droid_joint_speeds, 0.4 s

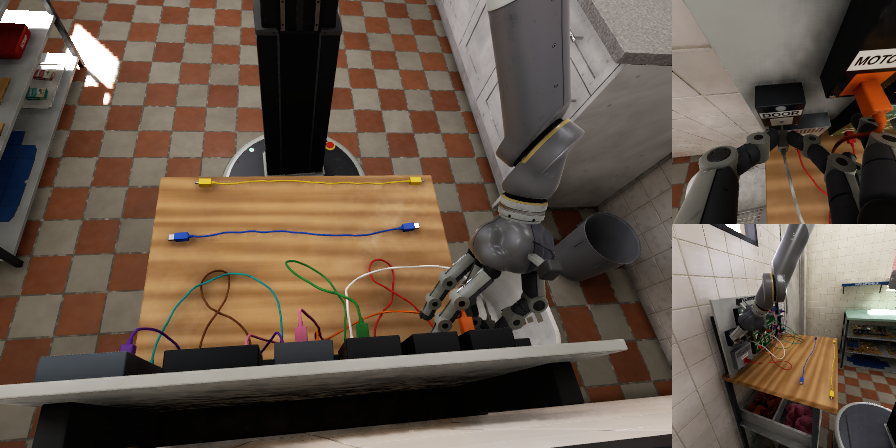R joints -7 61 24 93 77 -44 51, 768 207 995, 67 -11 -73, -21 -98 -4, 7, tips 0 -18 175, 30 96 176, 0 13 177, -30 95 176. Torso joints 966. Camera 862 -120 1565, -45 17 -88, 16 98 11

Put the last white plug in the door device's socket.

[0.00, 0.01, 0.00, -0.02, 0.00, 0.01, -0.02, 1.00, 0.000, 0.000, 0.000, 0.000, 0.000, 0.000, 0.000, 0.000, 0.000, 0.000, 0.000, 0.000, 0.000]
